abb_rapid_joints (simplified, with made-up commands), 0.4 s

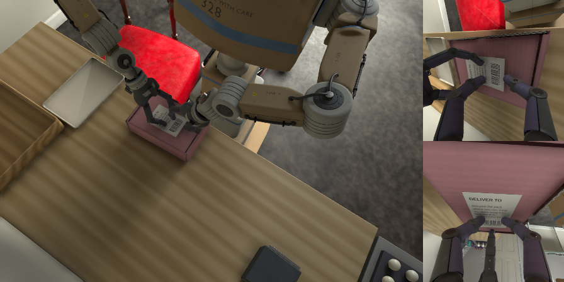R joints 91 35 -113 112 -33 -1 -17, 353 -72 87, 4 59 -81, -100 1 -4, 29, tips 0 -24 146, 0 22 146. L joints 94 12 -107 100 -45 2 87, 355 -22 106, 0 -48 -88, 1 88 -48, 32, tips 0 26 146, 0 -22 147. Torso joints 509. Base. Camera 698 216 945, -37 -13 -92, -48 88 6
T_ROB_R: MoveAbsJ [91.4,34.8,-113.3,112.1,-33.0,-0.6,-17.4], v10, fine, tool0;
T_ROB_R: g_MoveTo 29.0;
T_ROB_R: Set_thumb [0.0,-23.6,145.9];
T_ROB_R: Set_index [0.0,22.0,146.2];
T_ROB_L: MoveAbsJ [94.4,11.6,-106.7,99.5,-45.3,1.8,87.4], v10, fine, tool0;
T_ROB_L: g_MoveTo 32.3;
T_ROB_L: Set_thumb [0.0,26.4,145.8];
T_ROB_L: Set_index [0.0,-22.5,146.9];
Set_torso [509.2];
Set_base [0.0,0.0,0.0];

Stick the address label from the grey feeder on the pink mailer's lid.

T_ROB_R: MoveAbsJ [90.7,34.3,-113.9,111.3,-33.2,-0.7,-17.8], v20, fine, tool0;
T_ROB_R: g_MoveTo 32.5;
T_ROB_R: Set_thumb [0.0,-24.2,146.6];
T_ROB_R: Set_index [0.0,24.9,148.3];
T_ROB_L: MoveAbsJ [93.3,16.6,-106.2,102.6,-42.6,1.4,84.9], v50, fine, tool0;
T_ROB_L: g_MoveTo 30.1;
T_ROB_L: Set_thumb [0.0,24.5,146.0];
T_ROB_L: Set_index [0.0,-22.6,146.8];
Set_base [0.0,-0.2,0.0];
